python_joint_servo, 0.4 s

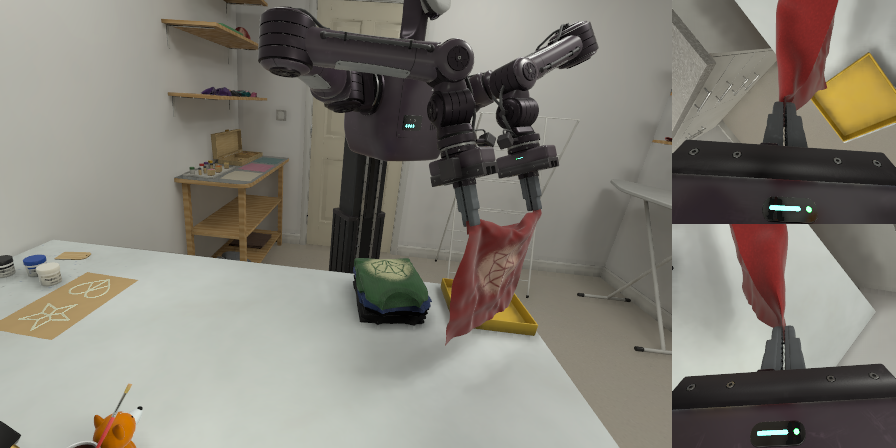R joints 108 54 -101 123 -76 -12 63, 493 -186 359, 42 4 -91, 90 8 42, 2. L joints 122 19 -113 117 -70 -3 101, 473 49 360, 42 4 -91, -90 -8 -42, 2. Torso joints 827. Base. Camera 871 -714 548, -80 50 -34, 51 86 7
right.servo_j([1.885, 0.940, -1.768, 2.139, -1.325, -0.206, 1.097])
right.gripper.move(0.002)
left.servo_j([2.126, 0.327, -1.979, 2.036, -1.227, -0.056, 1.756])
left.gripper.move(0.002)
torso.move(0.827)
base.move(0.000, 0.000, 0.000)

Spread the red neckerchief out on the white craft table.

right.servo_j([1.894, 0.939, -1.771, 2.141, -1.329, -0.200, 1.110])
right.gripper.move(0.005)
left.servo_j([2.130, 0.332, -1.979, 2.042, -1.224, -0.063, 1.749])
left.gripper.move(0.004)
